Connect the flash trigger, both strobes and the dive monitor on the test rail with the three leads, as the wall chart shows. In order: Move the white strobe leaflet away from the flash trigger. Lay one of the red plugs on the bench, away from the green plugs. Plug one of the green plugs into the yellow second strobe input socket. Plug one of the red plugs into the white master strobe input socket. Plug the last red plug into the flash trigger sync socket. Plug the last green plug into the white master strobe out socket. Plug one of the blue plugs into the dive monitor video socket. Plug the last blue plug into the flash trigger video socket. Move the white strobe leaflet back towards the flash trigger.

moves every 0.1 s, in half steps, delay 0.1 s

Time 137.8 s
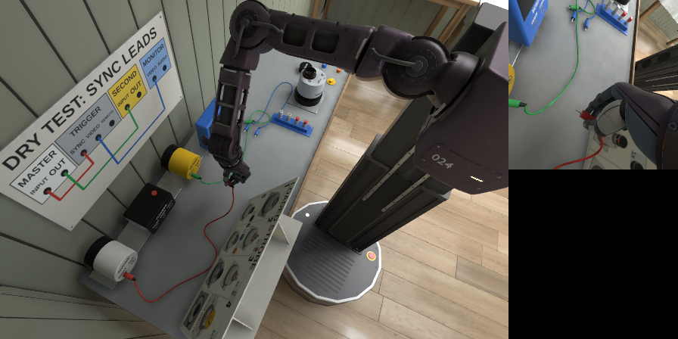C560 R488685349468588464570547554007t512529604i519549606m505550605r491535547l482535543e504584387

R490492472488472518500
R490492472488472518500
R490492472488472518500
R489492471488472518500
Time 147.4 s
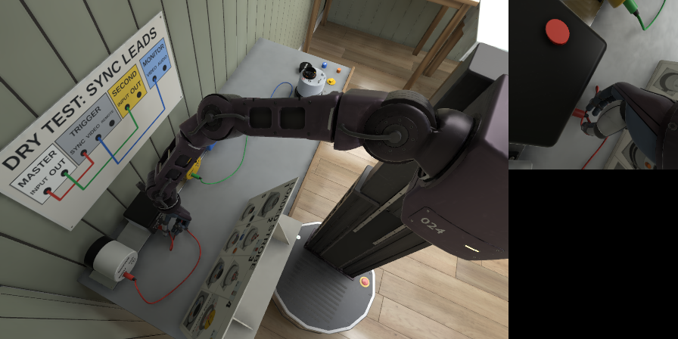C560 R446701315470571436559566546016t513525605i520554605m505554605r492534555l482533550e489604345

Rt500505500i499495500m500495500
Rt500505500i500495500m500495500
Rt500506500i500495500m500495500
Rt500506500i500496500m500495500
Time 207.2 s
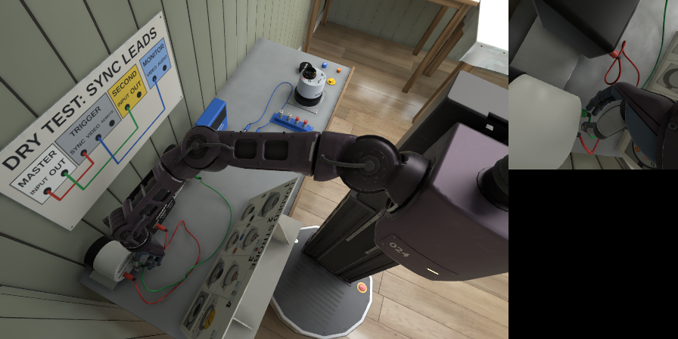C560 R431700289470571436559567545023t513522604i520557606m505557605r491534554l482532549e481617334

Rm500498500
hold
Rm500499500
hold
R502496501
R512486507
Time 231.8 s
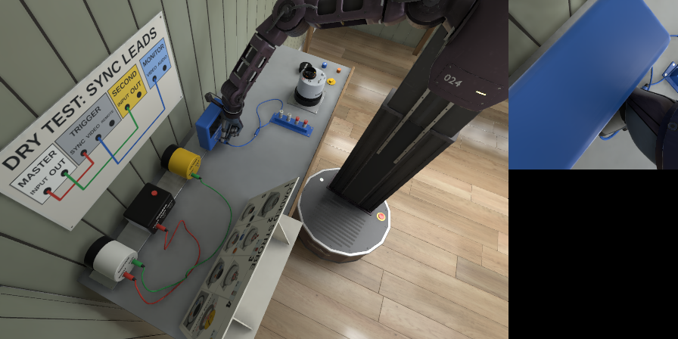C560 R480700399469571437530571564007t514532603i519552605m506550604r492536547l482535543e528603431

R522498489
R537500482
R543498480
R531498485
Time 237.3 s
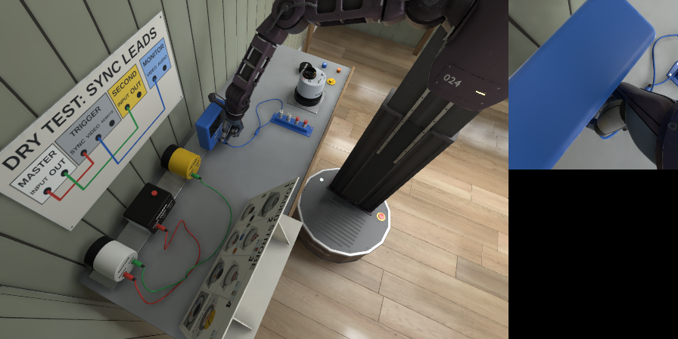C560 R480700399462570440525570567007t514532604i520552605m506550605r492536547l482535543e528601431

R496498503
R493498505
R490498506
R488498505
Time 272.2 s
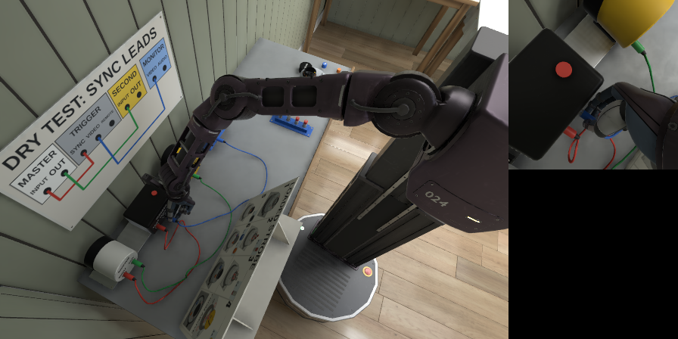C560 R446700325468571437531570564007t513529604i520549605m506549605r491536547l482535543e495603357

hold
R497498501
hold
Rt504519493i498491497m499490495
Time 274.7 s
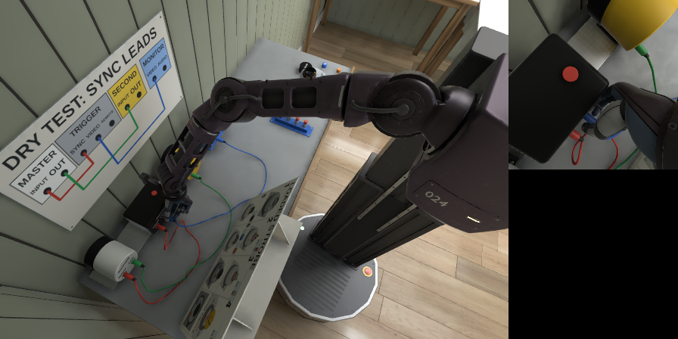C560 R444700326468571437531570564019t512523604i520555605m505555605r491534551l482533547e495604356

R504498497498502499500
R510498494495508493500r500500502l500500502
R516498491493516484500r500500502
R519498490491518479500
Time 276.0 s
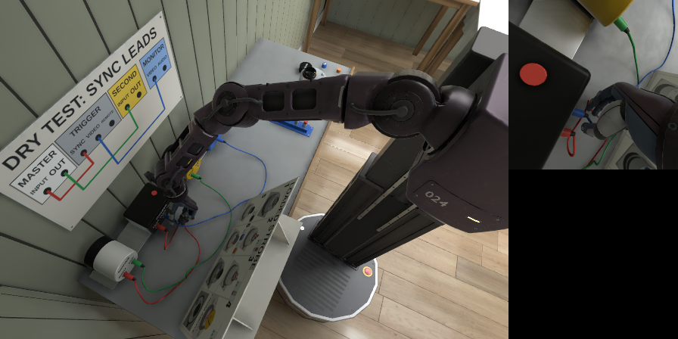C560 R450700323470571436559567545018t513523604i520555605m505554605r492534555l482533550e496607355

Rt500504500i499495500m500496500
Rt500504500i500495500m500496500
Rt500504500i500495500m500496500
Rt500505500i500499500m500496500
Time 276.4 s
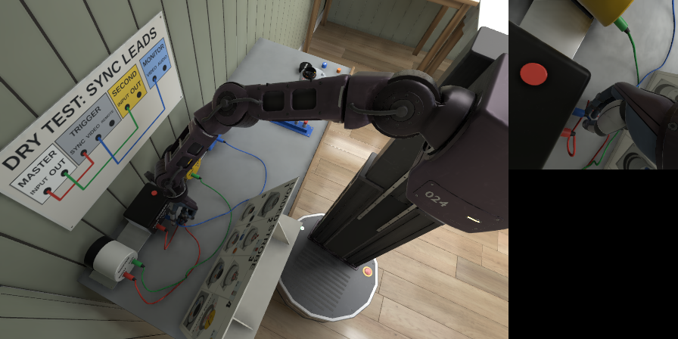C560 R450700323470571436559567545007t513529605i520548606m505549605r492534555l482533550e496607355

Rt500505500m500496501
Rt500506499m500496500
Rt500507499m500495500
Rt500507499m500494499
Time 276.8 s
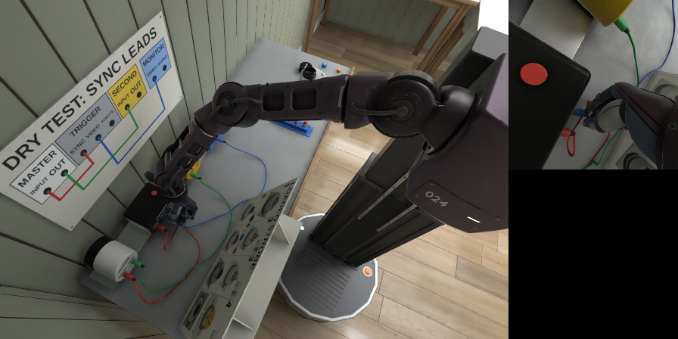C560 R450700323470571436559567545003t512531605i520549606m505544606r492534555l482533550e496607355

Rt500503499
Rt501510497i499493498m499495498
Rt501516495i498491497m499493496r500500497l501500498
hold
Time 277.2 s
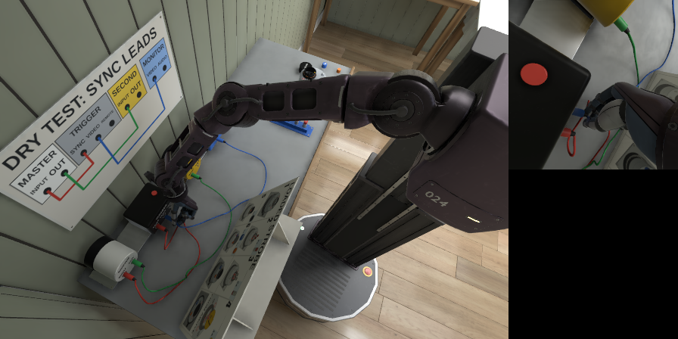C560 R450700323470571436559567545002t512531606i520548606m506542606r492534555l482533550e496607355

hold
Rr500500498l501500498
Rt502516494i498491497r500500498
Rr500500498l500500498
Rt502516494m498493496r500500498l500500498
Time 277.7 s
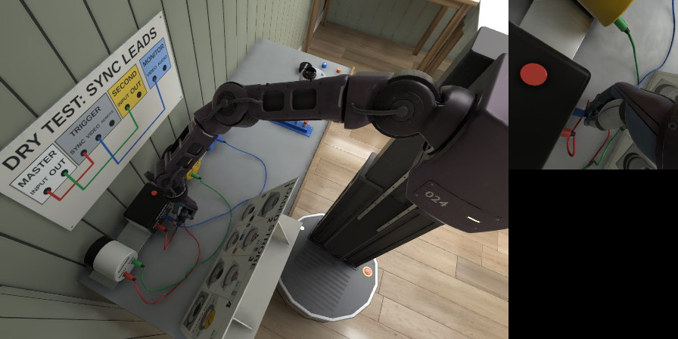C560 R450700323470571436559567545000t512533605i520547606m506542606r492534551l483533547e496607355

R501496498r500500498
R499494497m499492496r500500498l500500498
R496494498t503517494i499491497r500501498l500501498
R493496501
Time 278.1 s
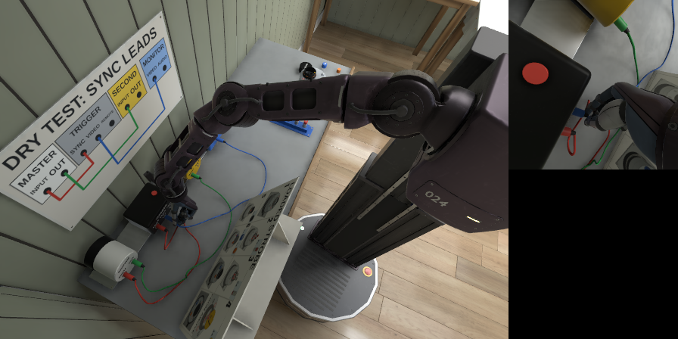C560 R450700322470571436559566546000t511534605i520547606m505542606r492534549l482533545e496607355

R489496503t503518493i498490496r500501499
R485498506t503520492i497489496m498490495r500501499l500501499
R484498509t504522490i496487495m498490494
R481496510t503524489i497486494m498489493
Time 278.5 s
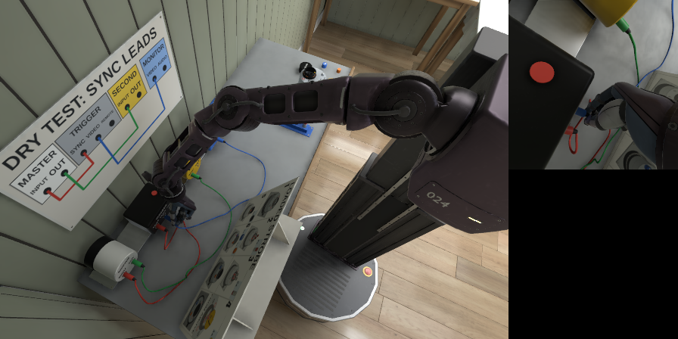C560 R449700322471571436560566546000t512534605i521548606m507542606r492535548l482534543e496608353

R480496512t503526488i497484494m497488493r499501499l500501500
R477496513
R474496513
R472494514
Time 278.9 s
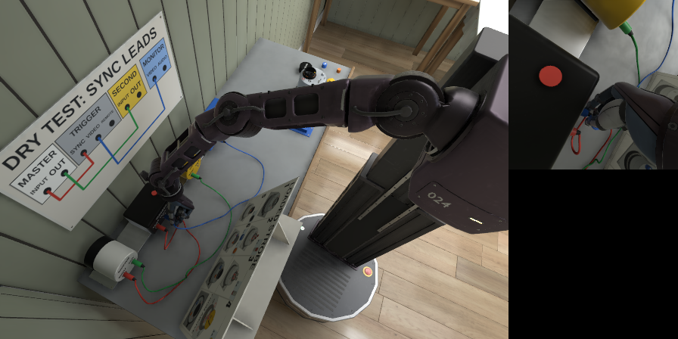C560 R447700323471571435560566545000t511534605i523548607m504542606r491536547l482535543e496610351

R477496513
hold
hold
R484496507
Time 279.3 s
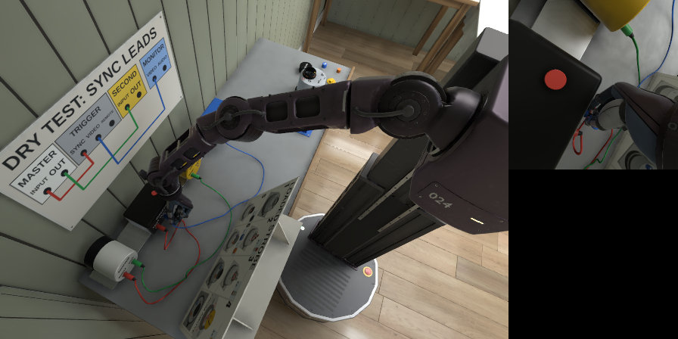C560 R446700323472571435560566545000t510534605i523549607m504542605r491536547l481535543e496611349

R497496501
R504496500
R511496497t505525489i493484494
Rt504516493i494489495m500494496r500500501l500500501
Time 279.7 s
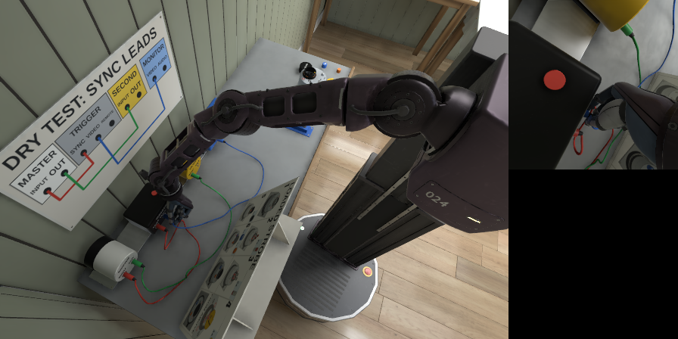C560 R447700323470571436560566545000t510534605i524549607m504542605r491536547l481535543e496609352

R505496498t503500498i497500498m501506499r500499503l501498503
Rt502488499i499509499m501515499r501497506l501499504
Rt501486500i499509499m501516500r500498507l501498506
Rt499485500i499508499m501513500r500499505
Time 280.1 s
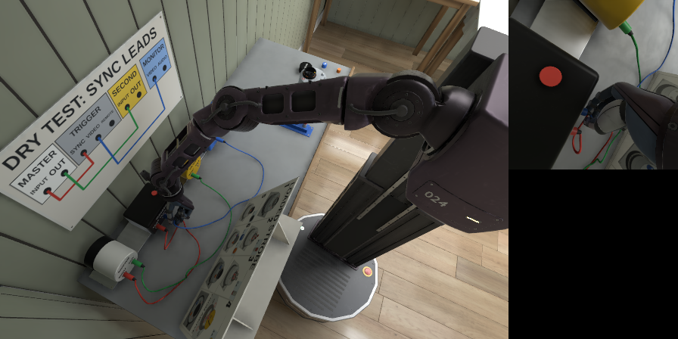C560 R447700323470571436559567545010t513529604i521553606m505551604r492534551l482534546e495608353

Rt500494501i499504500m500504501
Rt500499500i499501500r500500501
hold
Ri500499500m500499500
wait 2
R504496500
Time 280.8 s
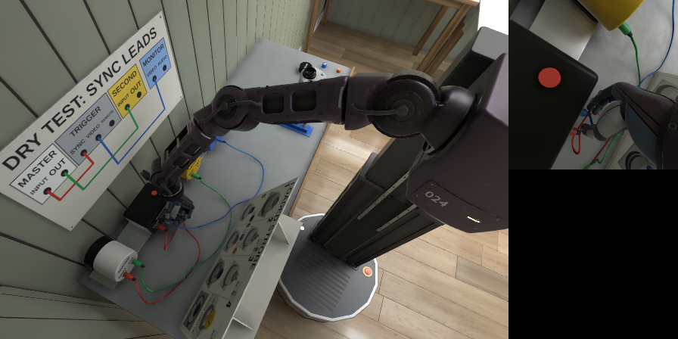C560 R447700323470571436559567546024t513521604i520558605m505558605r491533555l482533550e496608353

R514486508
R527478513503498504500
R540478506506492510500
R552484497508484514500
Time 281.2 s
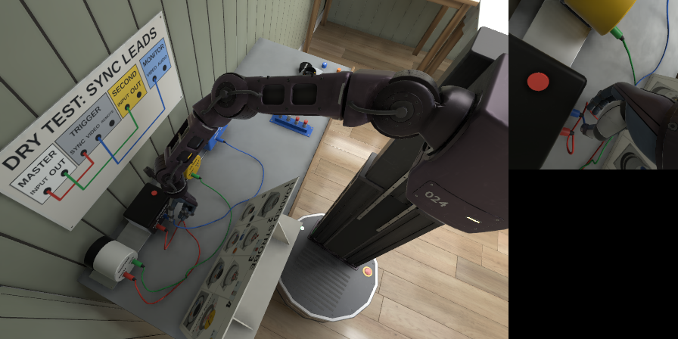C560 R452697325469571437556568548024t513521604i520558605m505558605r491533555l482533550e495601360

R561490485510480519500
R563494480511478522500
R556496481508480518500
R543496485507484516500
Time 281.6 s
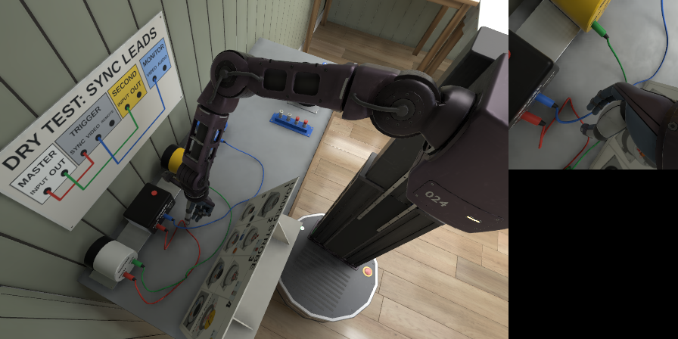C560 R463695322468571437539570559024t513521604i520558605m505558605r491533555l482533550e495595364

R529496489505490512500
R517496494503494506500
R509498496
hold
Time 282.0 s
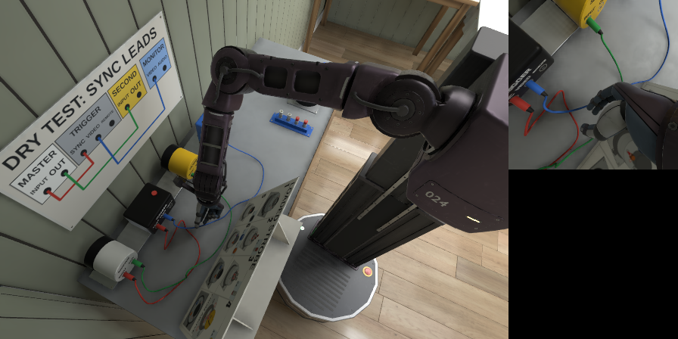C560 R468695320468571437530571564024t513521604i520558605m505558605r491533555l482533550e495593365

hold
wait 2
R502492492501508498500t500490500i500510500m500510500
R502484485501516498500
R501476478500526496500
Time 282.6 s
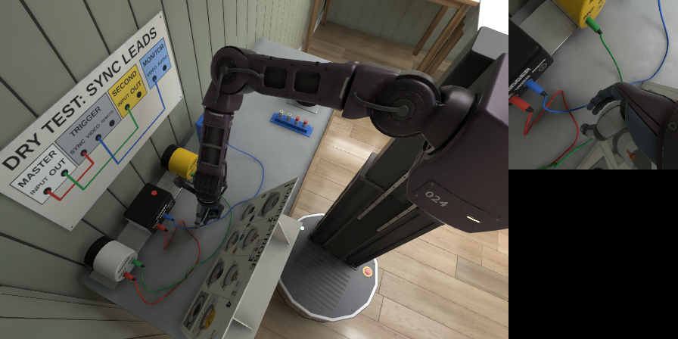C560 R468694320467571438532570563027t513519604i520559605m505559605r491533555l482533550e495593365

R500472470501532494500
R500468466500534491500e492492486
R500468466500536491500
R499468465502536492500
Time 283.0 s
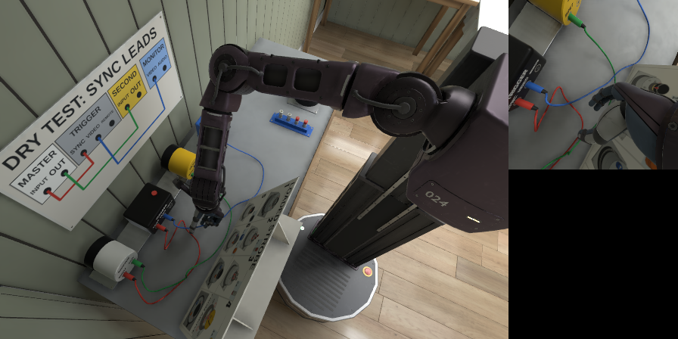C560 R468689315457573447548568555043t513511604i520567605m505567605r491533555l482533550e494591364

R500468468502534492500
R498468467499534493500
R500470468499534493500
R500468466502534492500
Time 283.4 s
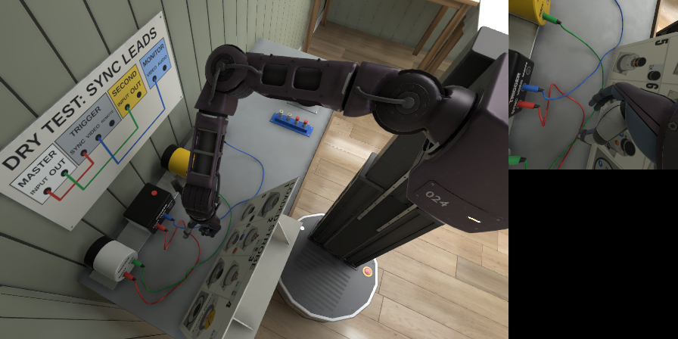C560 R467682308449576459565565540044t513511604i520567605m505568605r491533555l482533550e493591361

R499468465502534492500
R498468467501536494500
R498468467501536494500
R500468468500534491500
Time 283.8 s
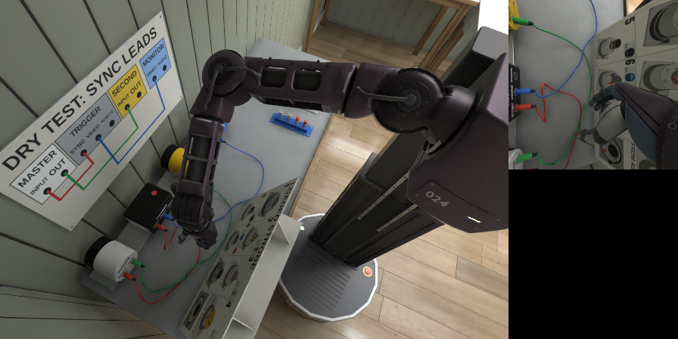C560 R466675301445579474577560522044t513511604i520567605m505568605r491533555l482533550e492592358

R498468467499534493500
R498468467501534494500
R498468467502534492500
R498470467502534492500
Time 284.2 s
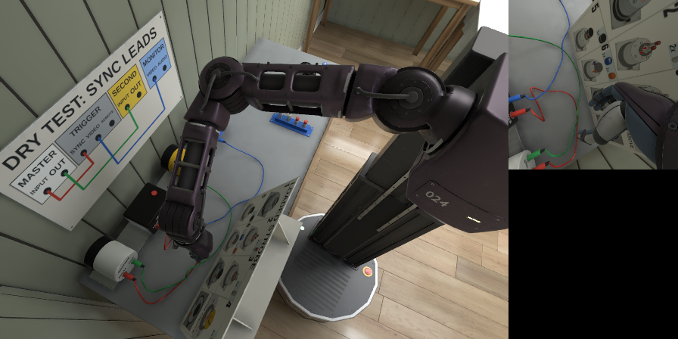C560 R465668294445583491584555499044t513511604i520567605m505568605r491533555l482533550e490593352

R497468469501534494500
R497468469499536493500
R497468469499536493500
R498468467502534492500e491490470
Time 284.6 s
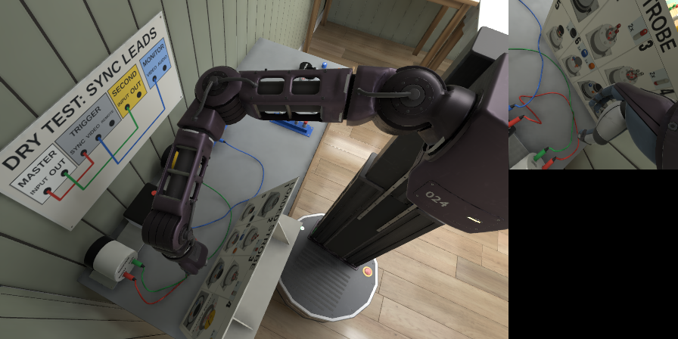C560 R465662289449586504584551480044t513511604i520567605m505568605r491533555l482533550e489593348

R498468467502534492500e491486467
R497468469501534494500e491484470
R497468469499534493500e493486471
R495468468499534493500e492482468
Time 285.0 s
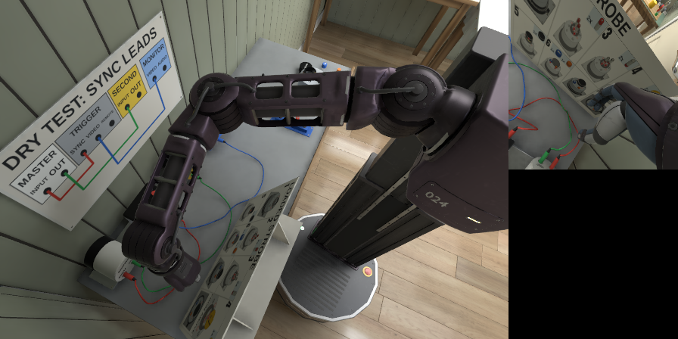C560 R464655282457589517579546459044t513511604i520567605m505568605r491533555l482533550e487591341

R497470469501534494500e494482469
R498474474501530494500e496482477
R499478481500522496500e496484482
R500484488501514498500e496484486
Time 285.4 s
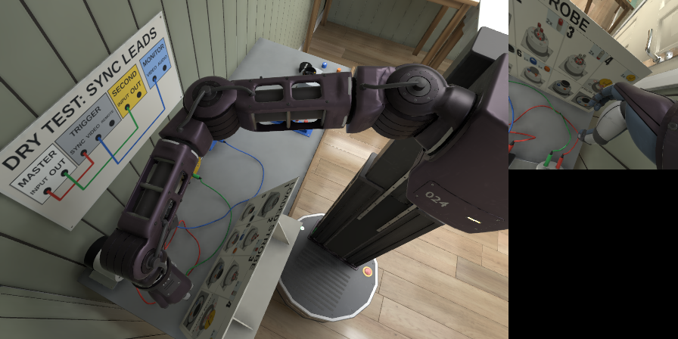C560 R463649276467591527569542441044t513511604i520568605m505568605r491533555l482533550e486587335

R501490494501510498500
R502494496
hold
hold
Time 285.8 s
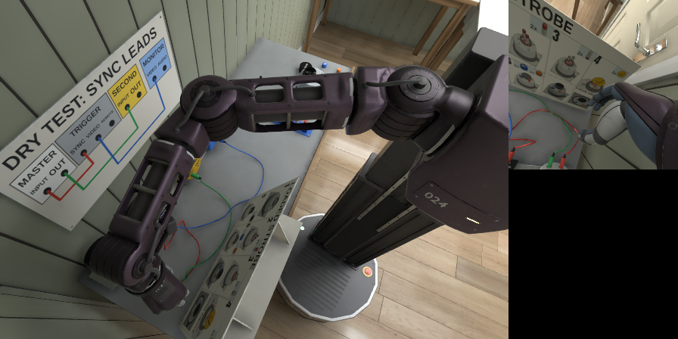C560 R463647274471591530564542436044t513511604i520567605m505568605r491533555l482533550e486585333

R503500499
R503498499
R503490499e500490500
R503476499e500476500
R504462502e501466503
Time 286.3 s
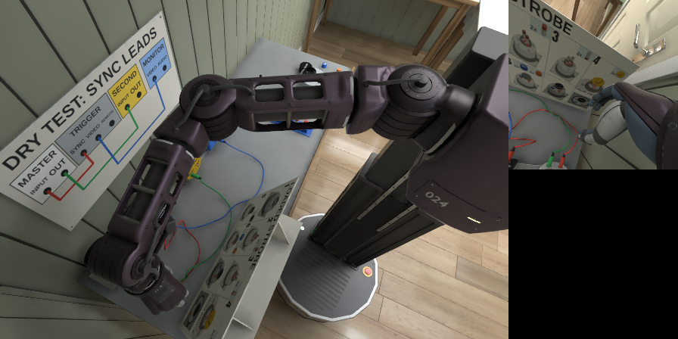C560 R463646274471591530565542436044t513511604i520567605m505568605r491533555l482533550e486584333

R504450500e501458503
R504446500e502452501
R503448499e500452500
R502452501e502452501
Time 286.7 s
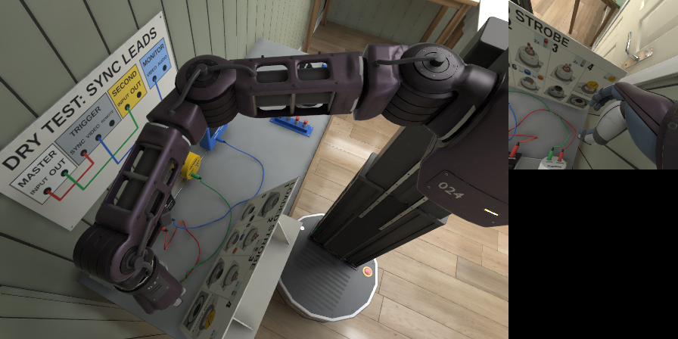C560 R463635274471591529565542436044t513511604i520567605m505568605r491533555l482533550e486575333

R502456501e500456500
R503454499e500456500
R504454500e500456500
R504456500e500456500
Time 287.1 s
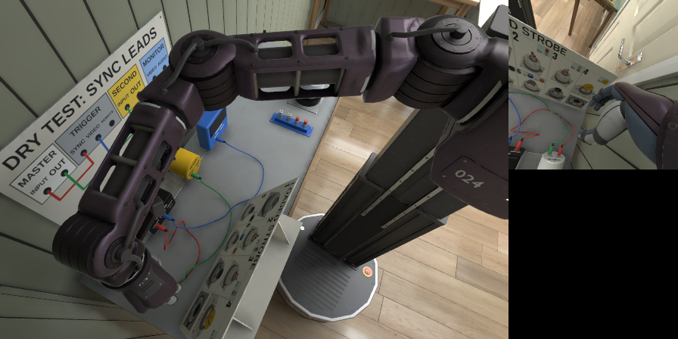C560 R463625274471591529565542436044t513511604i520567605m505568605r491533555l482533550e486565333

R502466501e500458500
R503482499e501476498
hold
hold
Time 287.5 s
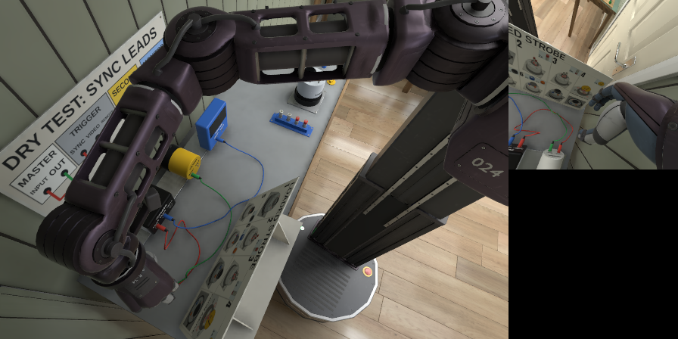C560 R463620274471591530565542436044t513511604i520567605m505568605r491533555l482533550e486557333

hold
hold
hold
B497500502
B488501508
